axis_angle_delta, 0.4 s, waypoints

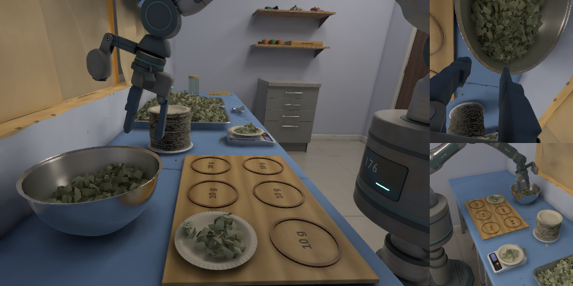R 781 -27 181, 33 -2 -94, 94 -3 33, 56. Base. Camera 617 531 342, -6 -94 -33, -100 5 3

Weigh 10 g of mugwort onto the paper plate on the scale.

position: 3.0 10.6 -0.5; rotation: 0.04 -0.02 1.00 7.5
base: 0.0 0.0 0.0
